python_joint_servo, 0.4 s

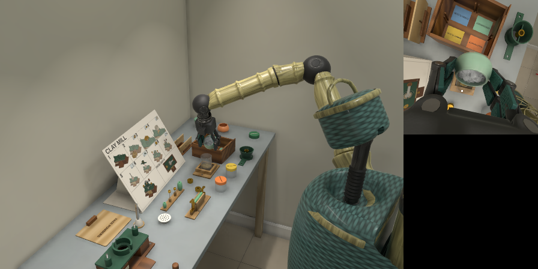R joints 138 31 40 98 114 77 -59, 776 -256 135, 7 -27 -96, -97 -24 -1, 66. Torso joints 394. Camera -162 896 956, 58 -67 -46, -77 -64 -2
arm.servo_j([2.416, 0.546, 0.692, 1.714, 1.998, 1.346, -1.023])
arm.gripper.move(0.066)
torso.move(0.394)

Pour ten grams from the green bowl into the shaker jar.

arm.servo_j([2.411, 0.516, 0.669, 1.737, 1.948, 1.332, -0.978])
arm.gripper.move(0.050)
